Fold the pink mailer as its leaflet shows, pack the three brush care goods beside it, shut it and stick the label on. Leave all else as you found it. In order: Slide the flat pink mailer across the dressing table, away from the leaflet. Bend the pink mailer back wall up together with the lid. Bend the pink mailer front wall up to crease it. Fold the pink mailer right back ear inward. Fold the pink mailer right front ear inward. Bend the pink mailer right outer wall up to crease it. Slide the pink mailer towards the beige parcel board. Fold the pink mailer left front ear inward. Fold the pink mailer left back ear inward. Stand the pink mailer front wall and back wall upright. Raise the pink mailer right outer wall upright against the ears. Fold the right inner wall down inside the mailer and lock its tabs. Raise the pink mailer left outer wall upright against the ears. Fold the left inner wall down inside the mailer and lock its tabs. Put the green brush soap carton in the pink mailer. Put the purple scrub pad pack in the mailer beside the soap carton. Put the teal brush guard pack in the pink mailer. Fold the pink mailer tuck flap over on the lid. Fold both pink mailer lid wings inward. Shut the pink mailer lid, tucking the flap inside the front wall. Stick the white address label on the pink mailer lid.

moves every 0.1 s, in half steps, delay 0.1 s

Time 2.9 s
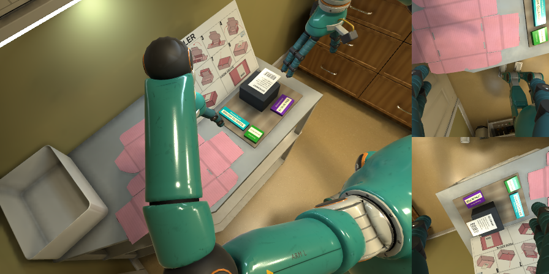C562 R558614364500600501410500457126t500425646i512574647m488574647e623590381 L480618313500600499590500543126t500575645i512426647m488426647e488580242

L511508509504498494500
L516512516507498489500e497504499
L522516522510496486500e497502499
L530518526513496483500e497506497
L535518528514494478500e495508497
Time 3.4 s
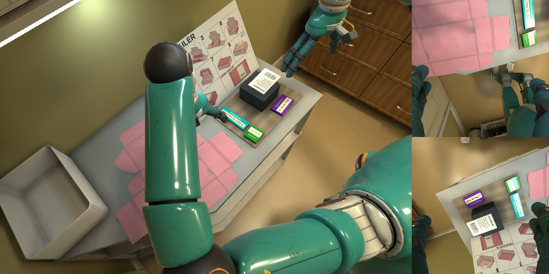C562 R558614364500600501410500457126t500425646i512574647m488574647e623590381 L483621316508600505589491545126t500575645i512426647m488426647e487581241

L541520535514492474500e493512498
L547520539517488469500e492512496
L554518543518484465500e492516494
L558512546518482460500e490516495
L558508548519478456500e491518497
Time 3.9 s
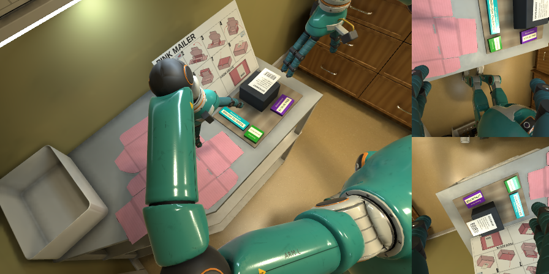C562 R558614364500600501410500457126t500425646i512574647m488574647e623590381 L498626327535591522576459550126t500575645i512426647m488426647e485585241

L558500552518474452500e491518497
L555496556514468449500e489520499
L549490557513464445500e491518497
L541488560509460440500
L529484562506454437500
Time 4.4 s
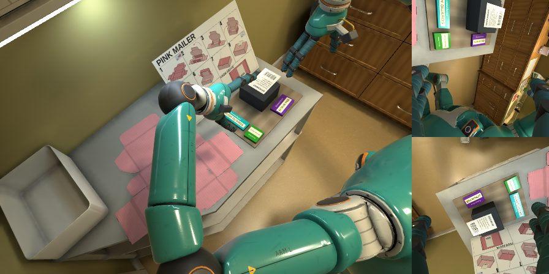C562 R558614364500600501410500457126t500425646i512574647m488574647e623590381 L512625341560566545537427558126t500575645i512426647m488426647e483589240

L517480564504452435500
L505474564503452434500
L491468562504452435500
L477468558502454442500
L465478554499454446500
